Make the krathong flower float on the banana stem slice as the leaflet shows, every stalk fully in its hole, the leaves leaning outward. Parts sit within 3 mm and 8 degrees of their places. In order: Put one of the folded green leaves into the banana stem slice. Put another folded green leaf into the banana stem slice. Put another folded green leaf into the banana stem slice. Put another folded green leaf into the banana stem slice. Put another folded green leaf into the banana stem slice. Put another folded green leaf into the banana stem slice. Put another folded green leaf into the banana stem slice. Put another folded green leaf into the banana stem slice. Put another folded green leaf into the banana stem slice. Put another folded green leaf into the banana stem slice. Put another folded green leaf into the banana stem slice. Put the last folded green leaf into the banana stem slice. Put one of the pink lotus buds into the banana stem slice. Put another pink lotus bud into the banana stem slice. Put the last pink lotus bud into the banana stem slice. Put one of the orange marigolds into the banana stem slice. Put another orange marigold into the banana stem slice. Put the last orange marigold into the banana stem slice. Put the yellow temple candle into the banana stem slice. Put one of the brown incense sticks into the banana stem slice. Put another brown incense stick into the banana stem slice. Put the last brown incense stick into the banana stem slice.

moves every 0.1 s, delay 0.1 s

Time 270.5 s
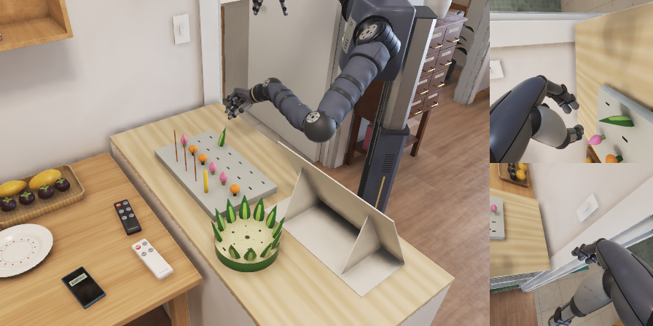C537 R527626665500600500400500506096t515488623i521606624m504606625r487607622l472604602e584577739 L489701594430570487513494401022t516470623i523434625m506432624r490460565l479461559e555655504

L496494496500517486500t501486496i499509498m499509498r500500499l500500499
L495495495499517486500t499506502i501499501m500500501r500500502l500500501
L494497494498518487500t500495499i500503499m500503499r500499500
L493500494497518487500t501487495i499507498m500507498r500499498l500499498
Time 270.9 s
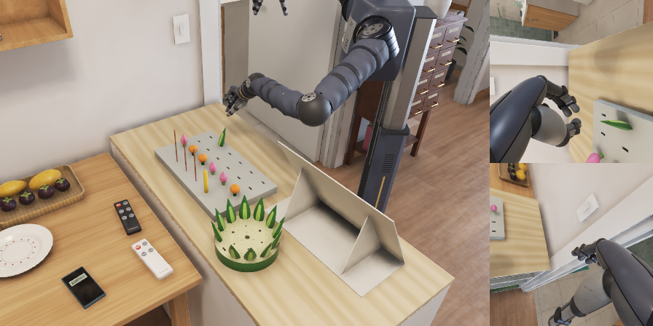C537 R527626665500600500400500506096t515488623i521606624m504606625r487607622l472604602e584577739 L488699593444583502486493401013t515465623i523438625m506437624r490460566l478461559e549640502

L494503495496518488500t500505502i500498501m500498502r500500501l500500501
L496505497495518488500t499510503m500496502
L497505499495518489500i501493502r500500502l500500501
L497506500495519490500l501500500
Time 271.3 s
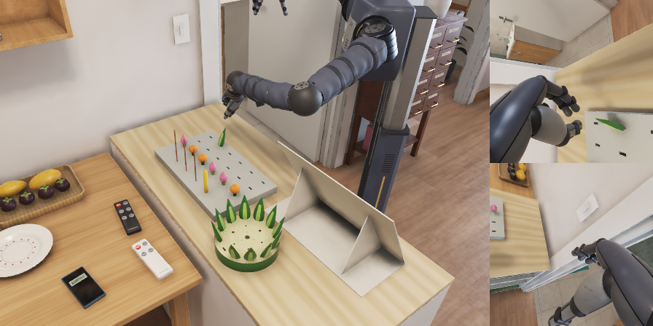C537 R527626665500600500400500506096t515488623i521606624m504606625r487607622l472604602e584577739 L486701591460591509460491409018t515469624i523437625m506436625r490460566l478461560e542638508

L498506500494519491500
L499506500493519491500
L498507500493519493500
L498508500493519494500
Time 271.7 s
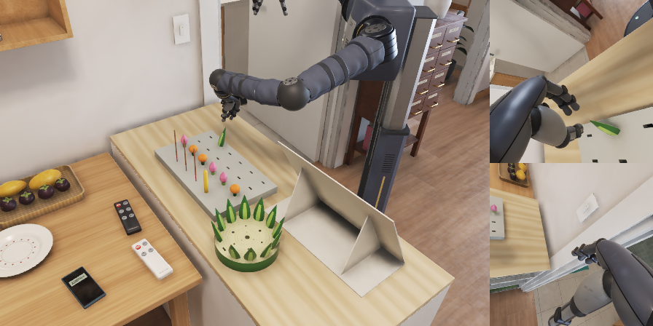C537 R527626665500600500400500506096t515488623i521606624m504606625r487607622l472604602e584577739 L486704591475596510434490425020t515471625i524436625m506436625r490459566l479461559e535639519

L499511500494518495500
L500513500495515497500
L500510500497509499500
hold
